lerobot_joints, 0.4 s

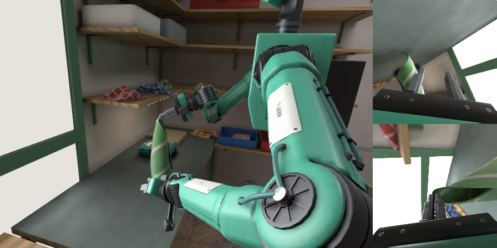R joints 44 19 -73 132 -7 -91 -37, 488 41 1166, 84 31 -44, -36 -29 -89, 3. L joints -12 71 -39 124 -36 -16 50, 424 277 966, 73 -48 -48, 68 54 50, 45. Torso joints 824. Base. Camera 141 830 1387, 28 -92 -28, -95 -30 5
{"right_j1.pos": 43.6, "right_j2.pos": 19.1, "right_j3.pos": -73.4, "right_j4.pos": 131.8, "right_j5.pos": -7.1, "right_j6.pos": -90.8, "right_j7.pos": -36.6, "right_grip.pos": 2, "left_j1.pos": -12.2, "left_j2.pos": 70.8, "left_j3.pos": -39.0, "left_j4.pos": 124.4, "left_j5.pos": -35.7, "left_j6.pos": -16.3, "left_j7.pos": 49.9, "left_grip.pos": 40, "t1.pos": 823.9, "forward.pos": 0.0, "left.pos": 0.0, "turn_left.pos": 0.0}

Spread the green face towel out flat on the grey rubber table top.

{"right_j1.pos": 51.8, "right_j2.pos": 14.1, "right_j3.pos": -77.4, "right_j4.pos": 127.4, "right_j5.pos": -6.3, "right_j6.pos": -96.6, "right_j7.pos": -47.6, "right_grip.pos": 3, "left_j1.pos": -12.2, "left_j2.pos": 70.8, "left_j3.pos": -39.0, "left_j4.pos": 124.5, "left_j5.pos": -35.7, "left_j6.pos": -16.3, "left_j7.pos": 49.8, "left_grip.pos": 40, "t1.pos": 823.9, "forward.pos": 0.0, "left.pos": 0.0, "turn_left.pos": 0.0}
